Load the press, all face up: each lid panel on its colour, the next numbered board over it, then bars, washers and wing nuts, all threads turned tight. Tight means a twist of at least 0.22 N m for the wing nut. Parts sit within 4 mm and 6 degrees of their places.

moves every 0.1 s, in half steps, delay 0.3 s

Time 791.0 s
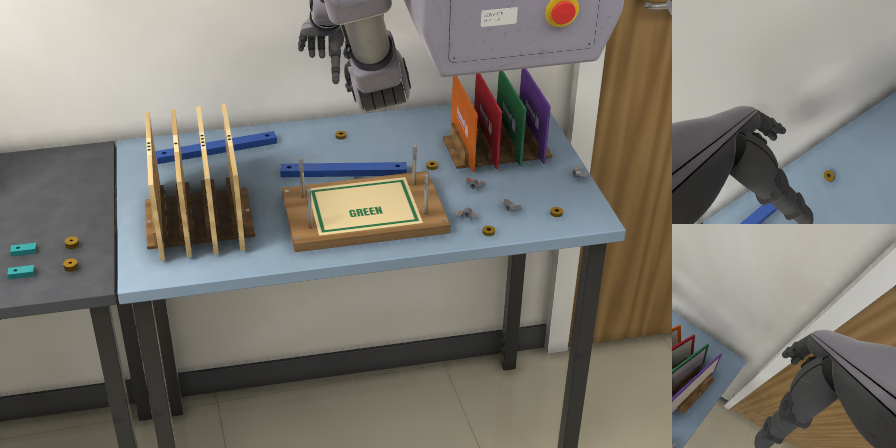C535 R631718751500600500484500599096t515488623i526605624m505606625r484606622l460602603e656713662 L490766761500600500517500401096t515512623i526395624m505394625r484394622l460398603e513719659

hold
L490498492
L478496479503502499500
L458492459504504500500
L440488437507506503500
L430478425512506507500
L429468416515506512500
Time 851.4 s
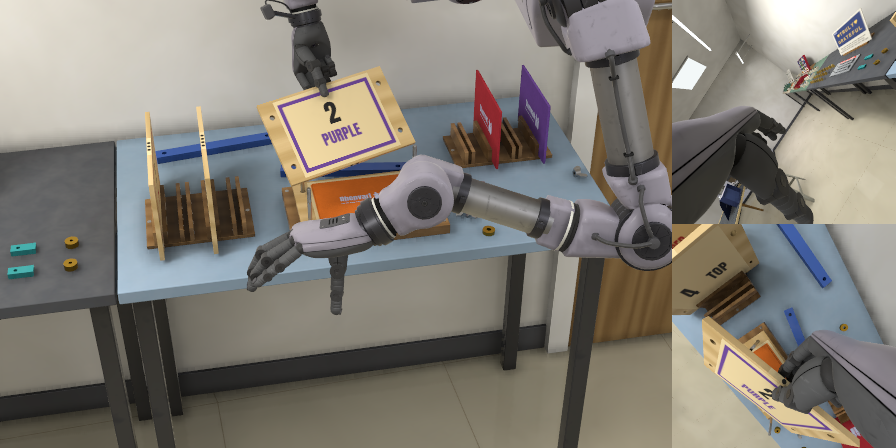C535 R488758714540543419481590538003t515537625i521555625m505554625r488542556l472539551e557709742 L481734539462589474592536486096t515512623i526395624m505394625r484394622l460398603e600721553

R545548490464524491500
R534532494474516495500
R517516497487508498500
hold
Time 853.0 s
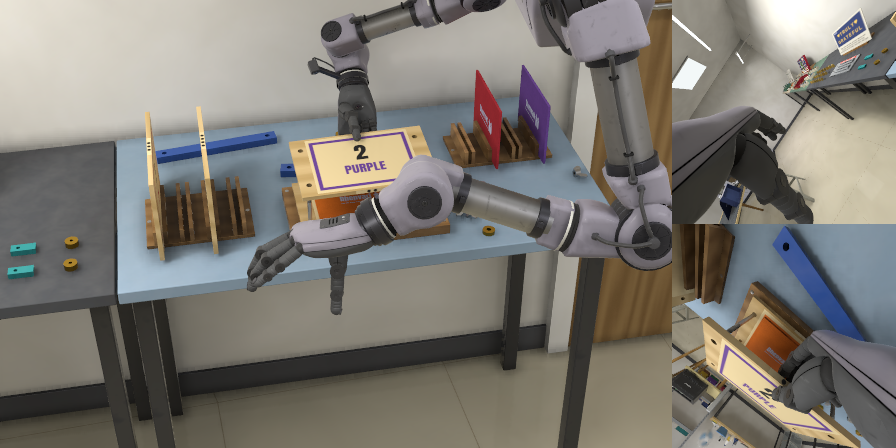C535 R503780708518493402493599492003t515537625i521555625m505554625r488542556l472539551e563712738 L481734539461589474592536486096t515512623i526395624m505394625r484394622l460398603e600721553

hold
hold
hold
R500506500
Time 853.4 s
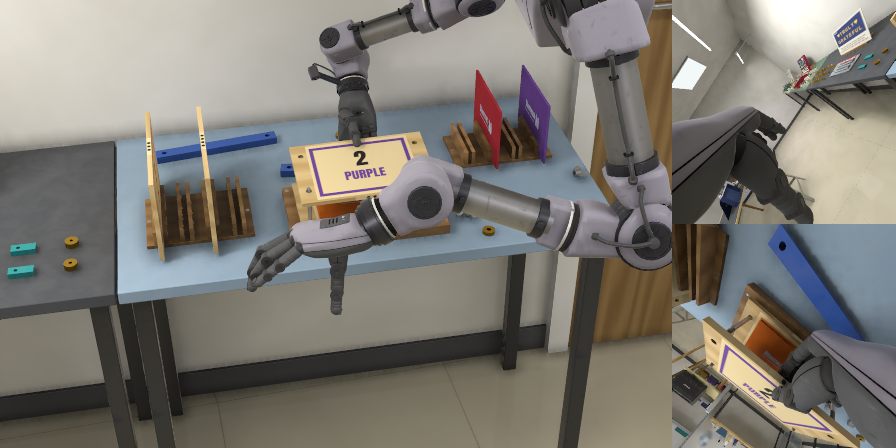C535 R503783708518494402493599492003t515537625i521555625m505554625r488542556l472539551e561714736 L481734539461589474592536486096t515512623i526395624m505394625r484394622l460398603e600721553

R500514500
R500522500
R500526500500500500500
R499526498506500499500
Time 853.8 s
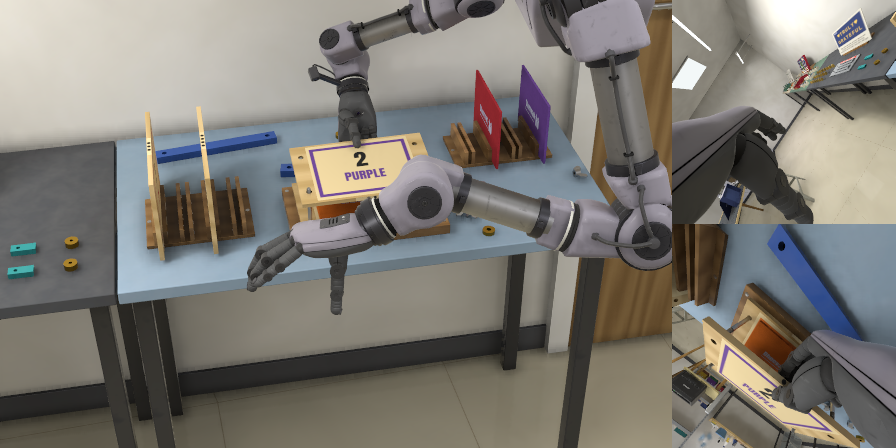C535 R503784708518494402493599492003t515537625i521555625m505554625r488542556l472539551e560714735 L481734539461589474592536486096t515512623i526395624m505394625r484394622l460398603e600721553

R499520498517500497500
R502512499525500495500
R503508498532500495500t504526489i499488495m500487493r500501500l500501499
R503504498534500499500t501509497i500496499m500495498l500501500
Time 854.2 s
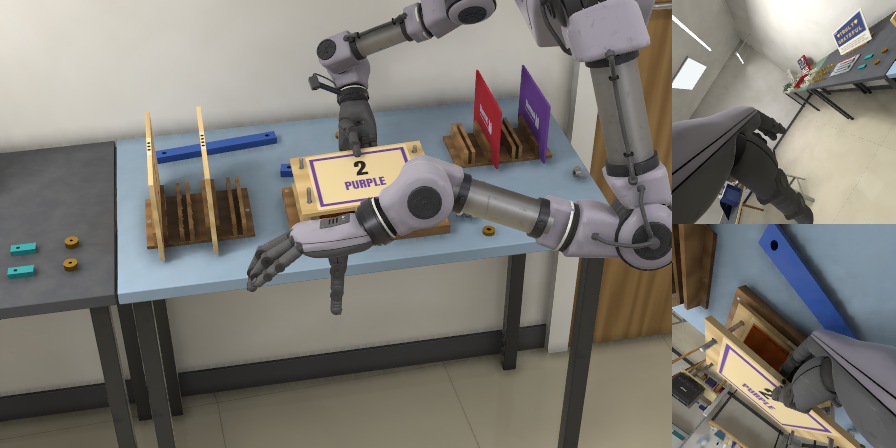C535 R503789708517494402493600493003t515537625i521555625m505554625r488542556l472539551e557715732 L481734539461589474592536486096t515512623i526395624m505394625r484394622l460398603e600721553

R503500498533500501500t500499500i500501500m500499500r500499500l500499500
R502498496532502502500m500500499r500499500l500499501
R502498496531502505500m500499499
R501498497531500505500m500499499
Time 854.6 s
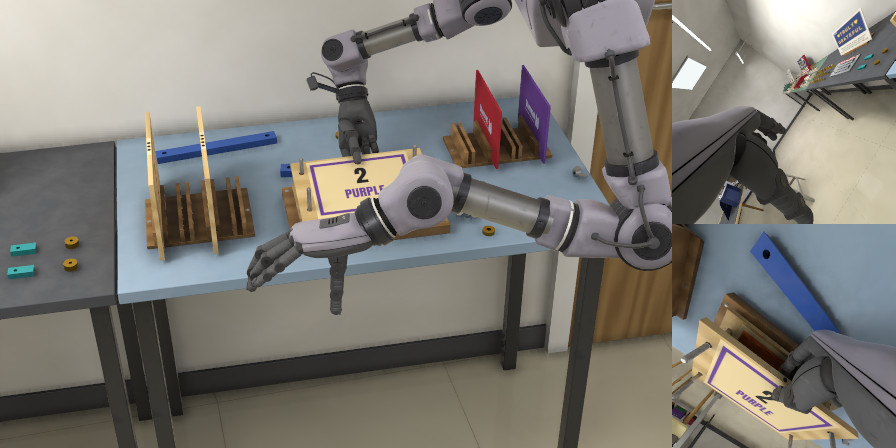C535 R503792708518515403496599514003t515537625i521555625m505555625r488542556l472540551e565716732 L481734540461589474592536486096t515512623i526395624m505394625r484394622l460398603e600721553

R500500500533500504500t501499500i500502500m500501499
R500502500531502505500t501495500i501506500m500505499r500500502l500500501
R501502502532502507500t501499499i500503500m500502499r500499504l500499503
R499502503529500506500t500497499i500504500m500505500r500499505l500499503
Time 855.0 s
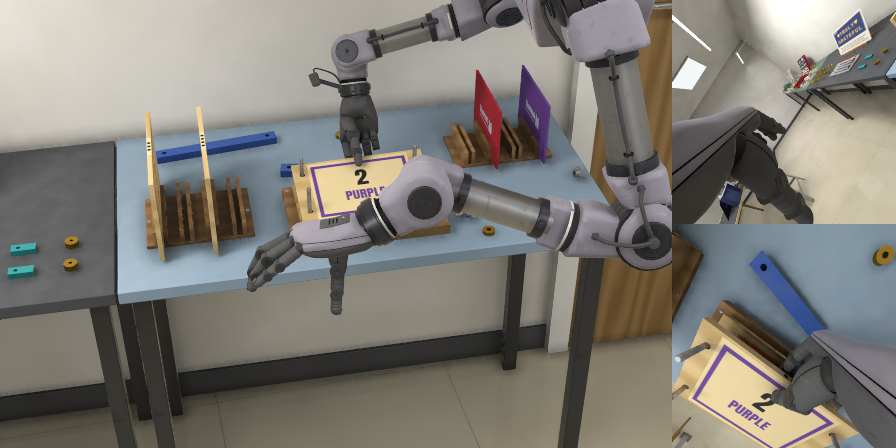C535 R503793708516541410493591541007t515534625i521557625m505556626r488542556l472539552e574717730 L481734539462589474592536486096t515512623i526395624m505394625r484394622l460398603e600721553

R499502505525500504500t500496500i500505500m500507500r500499505l500499504
R497502511523500503500t499493500i501508500m500511499r500499505l500499504
R496500514518500503500t499499500i500503500m500505499r500499504
R497496515515500503500t500498500i500504500m500505500r500500503l500500503
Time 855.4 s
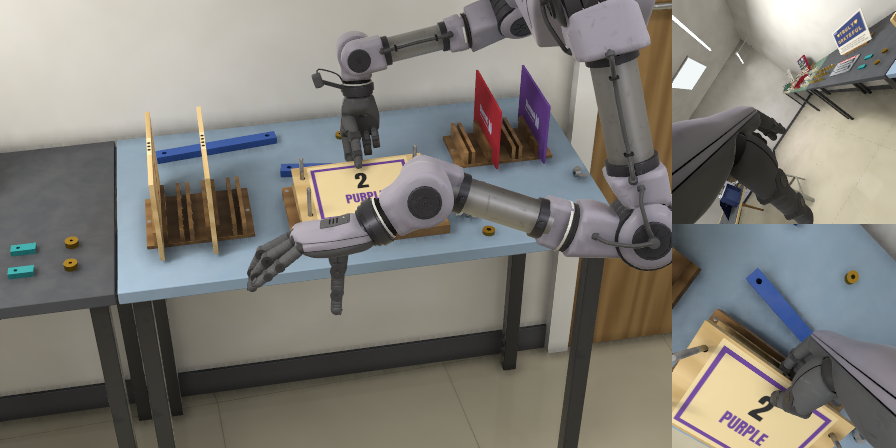C535 R503794709513562422489579561014t516532624i522561625m505561625r488541559l473538554e579719724 L481734539462589474592536486096t515512623i526395624m505394625r484394622l460398603e600721553

R497490518513500502500t500497500i500503500m500501501
R497488515510500501500i500502500m500500501r500500501
R499488510505500501500
R500494504503500501500t500499500i500499500
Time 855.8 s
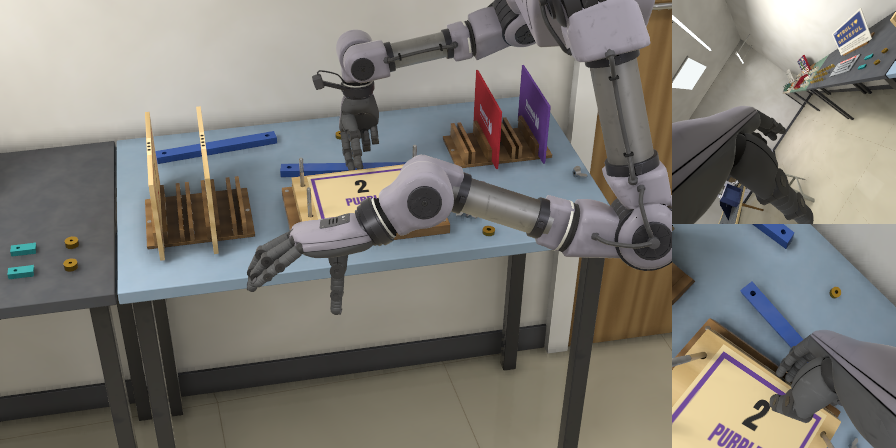C535 R502794712512573432488569572026t515528624i522568626m505570624r489540565l473537558e580721720 L481734539461589474592536486096t515512623i526395624m505394625r484394622l460398603e600721553

Ri500499500m500499500
hold
hold
R499492503
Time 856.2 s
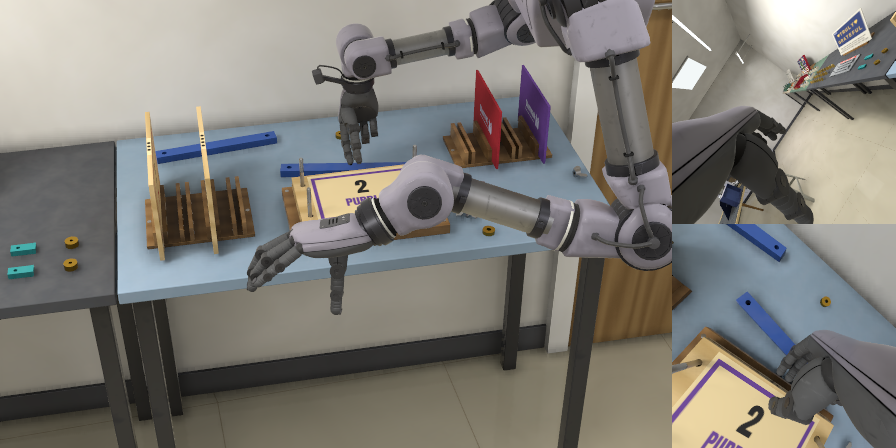C535 R502792715511576436487565575031t515524624i523570626m505570625r489540566l473538560e581720720 L481734539461589474592536486096t515512623i526395624m505394625r484394622l460398603e600721553

R499480505
R498460508
R500442507
R500430504
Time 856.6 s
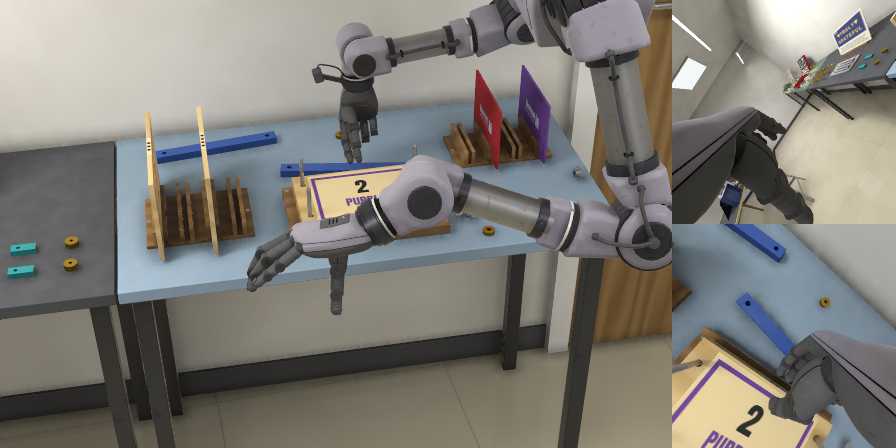C535 R502791715511576436487565575030t515524624i523570626m505569625r489540566l473538560e581720721 L481734539461589474592536486096t515512623i526395624m505394625r484394622l460398603e600721553

R499428503
R500442500
R500460500
R500480500
